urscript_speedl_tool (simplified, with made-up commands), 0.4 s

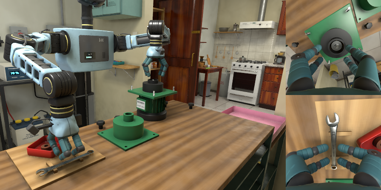R -216 335 526, 1 100 -1, -70 1 72, 17, tips 19 -17 108, 19 16 108, -19 17 108, -19 -16 108. L 64 150 1005, 0 100 0, -96 0 -29, 57, tips 19 37 131, 19 -36 131, -19 -36 131, -19 36 131. Base. Camera 1253, 1 25 97, 100 -3 0

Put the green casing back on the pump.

right: speedl(in_tool([-0.243, 0.042, -0.111, -0.02, 0.00, 0.00]), a=5)
right: rq_move(212)
right: set_thumb([0.000, 0.000, 0.000])
right: set_index([0.000, 0.002, 0.002])
right: set_middle([0.000, 0.000, 0.000])
right: set_ring([0.000, -0.002, 0.002])
left: speedl(in_tool([-0.054, -0.128, -0.012, 0.00, 0.01, -2.06]), a=5)
left: rq_move(127)
left: set_thumb([0.000, 0.000, 0.000])
left: set_index([0.000, 0.000, 0.000])
left: set_middle([0.000, 0.000, 0.000])
left: set_ring([0.000, 0.000, 0.000])
set_base([0.000, 0.000, 0.000])
